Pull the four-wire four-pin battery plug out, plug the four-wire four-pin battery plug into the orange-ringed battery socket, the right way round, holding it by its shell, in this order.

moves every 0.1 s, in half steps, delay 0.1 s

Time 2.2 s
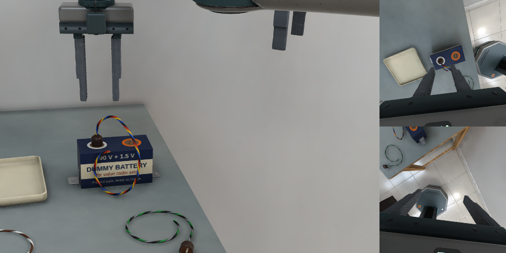C522 R550569525500600500541500591128e604473584 L460596506501600500599499510048e514525439

hold
hold
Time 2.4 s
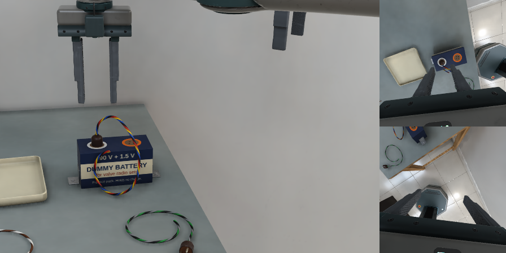C522 R550569525500600500541500591128e604473584 L459597506501600500599499512048e516526442

hold
hold
hold
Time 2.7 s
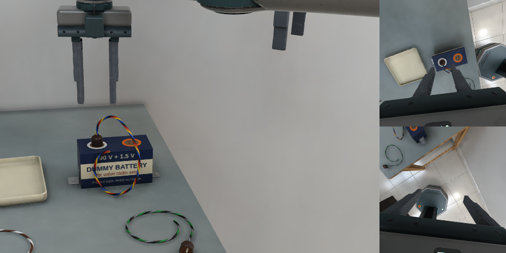C522 R550569525500600500541500591128e604473584 L459598506500600500599500512048e516526442

hold
hold
L509496493
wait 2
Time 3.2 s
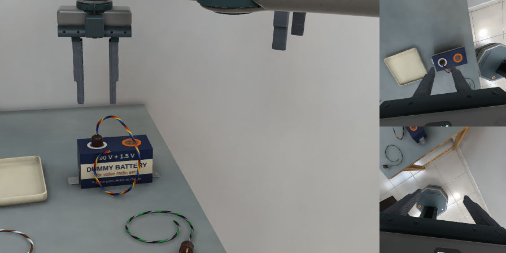C522 R550569525500600500541500591128e604473584 L459597506500600500599500512048e515526441

hold
hold
